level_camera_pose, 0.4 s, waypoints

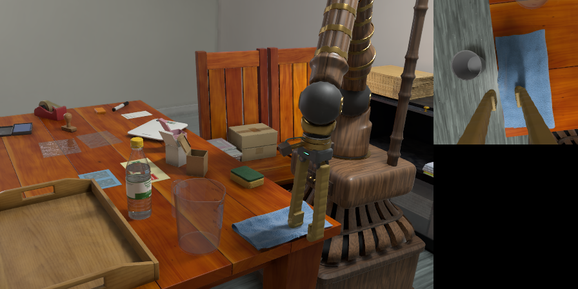R 236 567 930, -1 100 1, -54 -1 84, 46. Camera 1350, 1 36 93, 100 -3 0
R559642483499600501446499584046

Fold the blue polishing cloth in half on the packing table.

R559642484499600501446499584018
